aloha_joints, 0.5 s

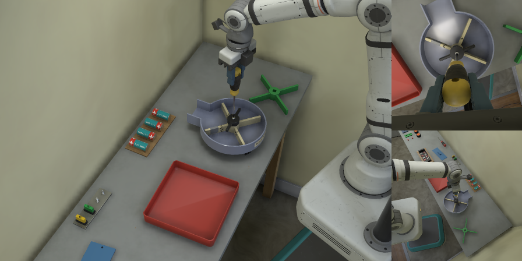R joints -15 11 110 0 60 13, 495 114 267, 1 0 -100, 4 -100 0, 31. Torso joints 487. Base. Camera -209 954 1268, 48 -46 -75, -69 -72 0
[-0.259, 0.184, 1.914, -0.006, 1.040, 0.227, 0.28, 0.487, 0.000, 0.000, 0.000]

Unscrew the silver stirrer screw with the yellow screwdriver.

[-0.254, 0.177, 1.921, -0.009, 1.044, 1.452, 0.00, 0.487, 0.000, 0.000, 0.000]
